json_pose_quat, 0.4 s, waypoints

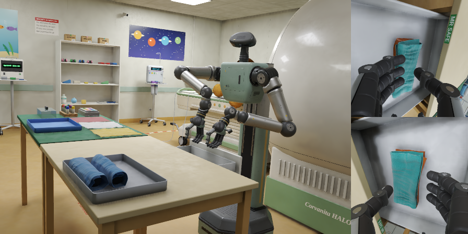R 480 30 820, 41 0 -91, -91 1 -41, 59, tips 0 -39 145, 23 38 146, 0 38 146, -23 38 147. L 466 195 822, 63 0 -78, 78 -1 63, 16, tips 0 17 145, 23 -16 146, 0 -16 146, -23 -15 146. Base. Camera 1610 1572 1233, -54 -83 -15, -84 54 5
{"right": {"position": [0.480, 0.030, 0.820], "rotation": [0.149, -0.689, 0.695, -0.145], "gripper": 0.059, "thumb": [0.000, -0.039, 0.145], "index": [0.023, 0.038, 0.146], "middle": [0.000, 0.038, 0.146], "ring": [-0.023, 0.038, 0.147]}, "left": {"position": [0.466, 0.195, 0.822], "rotation": [0.234, 0.671, 0.662, 0.236], "gripper": 0.016, "thumb": [0.000, 0.017, 0.145], "index": [0.023, -0.016, 0.146], "middle": [0.000, -0.016, 0.146], "ring": [-0.023, -0.015, 0.146]}, "base": [0.000, 0.000, 0.000]}

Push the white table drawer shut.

{"right": {"position": [0.480, 0.026, 0.834], "rotation": [0.148, -0.689, 0.695, -0.145], "gripper": 0.096, "thumb": [0.000, -0.059, 0.145], "index": [0.023, 0.057, 0.147], "middle": [0.000, 0.057, 0.146], "ring": [-0.023, 0.057, 0.147]}, "left": {"position": [0.444, 0.204, 0.830], "rotation": [0.287, 0.653, 0.642, 0.282], "gripper": 0.003, "thumb": [0.000, 0.009, 0.145], "index": [0.023, -0.010, 0.146], "middle": [0.000, -0.010, 0.146], "ring": [-0.023, -0.007, 0.147]}}
